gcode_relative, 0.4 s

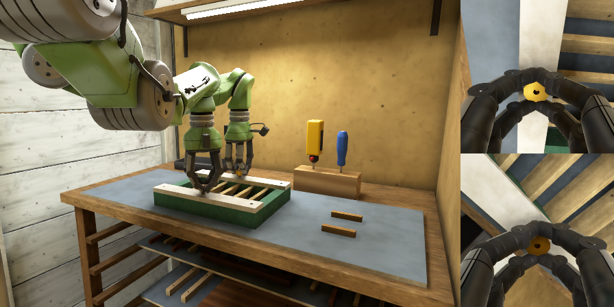R 374 -50 83, 0 0 -100, 84 -55 0, 0, tips 19 -2 146, 18 5 146, -18 6 146, -18 -5 146. L 556 -24 82, 0 0 -100, -98 -20 0, 0, tips 19 3 146, 18 -5 146, -18 -6 146, -18 3 146. Base. Camera -146 -565 310, 76 62 -20, 63 -77 -1

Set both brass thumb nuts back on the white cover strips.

T1 G91 G1 X0.0 Y-0.4 Z-3.2 A-0.1 B0.1 C-43.1 S0.0
T2 G91 G1 X0.0 Y0.2 Z-2.9 A-0.1 B0.1 C-43.1 S0.0
T2 M100 (thumb) 0.5 1.2 1.0
T2 M100 (index) 0.0 -2.3 1.1
T2 M100 (middle) 0.0 -2.3 0.9
T2 M100 (ring) 0.0 2.7 1.4
